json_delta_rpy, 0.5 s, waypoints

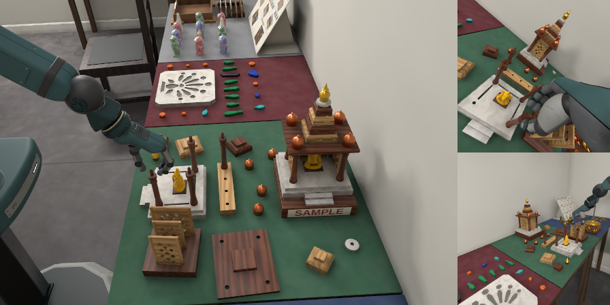R 496 11 163, -10 5 -99, 99 -8 -11, 27, tips 15 26 125, 24 68 126, 7 68 125. Base. Camera 685 -630 766, -1 75 -66, 100 -2 -4

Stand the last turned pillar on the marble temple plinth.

{"arm": {"position": {"x": 72.9, "y": 48.9, "z": 27.8}, "rotation": {"roll": -1.3, "pitch": -2.8, "yaw": 7.5}, "thumb": {"thumb_x": 0.0, "thumb_y": 0.1, "thumb_z": 0.0}, "index": {"index_x": 0.0, "index_y": -0.1, "index_z": 0.0}, "middle": {"middle_x": 0.0, "middle_y": -0.1, "middle_z": 0.0}}}
